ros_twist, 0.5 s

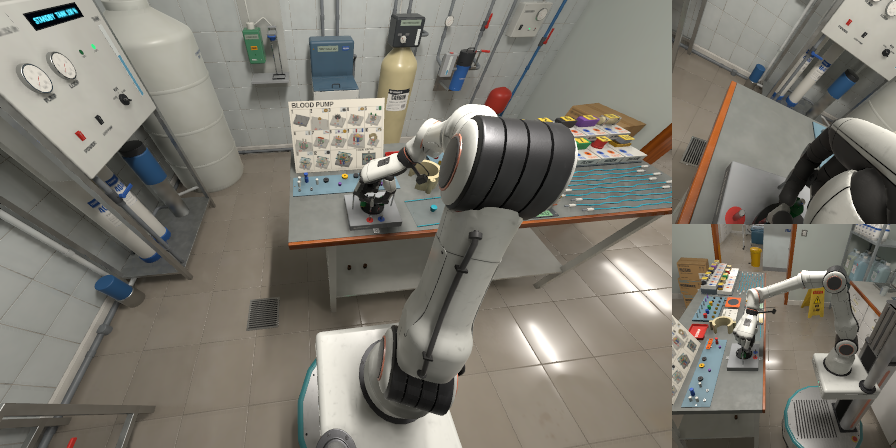R 580 -48 91, 1 0 -100, 34 94 0, 0, tips 25 52 154, 26 81 156, 9 64 89, -14 61 79, -31 59 72. Base. Camera 18 147 671, 63 -7 -77, -11 -99 0

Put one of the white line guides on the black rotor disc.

twist: {linear: {x: 0.001, y: 0.000, z: -0.011}, angular: {x: 0.02, y: 0.00, z: 0.00}}
gripper: {position: 0.000}
thumb: {thumb_x: 0.000, thumb_y: 0.000, thumb_z: 0.000}
index: {index_x: 0.000, index_y: 0.000, index_z: 0.000}
middle: {middle_x: 0.000, middle_y: 0.000, middle_z: 0.000}
ring: {ring_x: 0.000, ring_y: 0.000, ring_z: 0.000}
little: {little_x: 0.000, little_y: 0.000, little_z: 0.000}
cmd_vel: {linear: {x: 0.000, y: 0.000}, angular: {z: 0.000}}
